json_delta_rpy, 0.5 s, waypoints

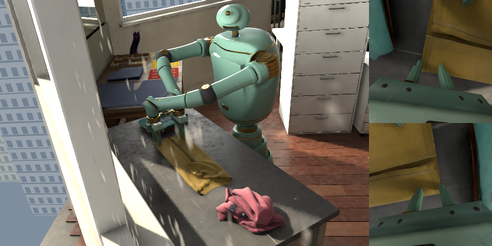R 445 3 827, -1 0 -100, 0 -100 0, 40. L 581 -2 826, -1 1 -100, 0 100 1, 40. Base. Camera 1072 1354 1676, -39 -80 -47, -88 47 -8

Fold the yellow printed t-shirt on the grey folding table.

{"right": {"position": {"x": -0.5, "y": 0.2, "z": -13.9}, "rotation": {"roll": 0.2, "pitch": -0.3, "yaw": 0.0}}, "left": {"position": {"x": 0.2, "y": -0.4, "z": -12.6}, "rotation": {"roll": -0.1, "pitch": -0.1, "yaw": 0.0}}, "base": {"forward": 0.0, "left": -0.6, "turn_left": 0.0}}
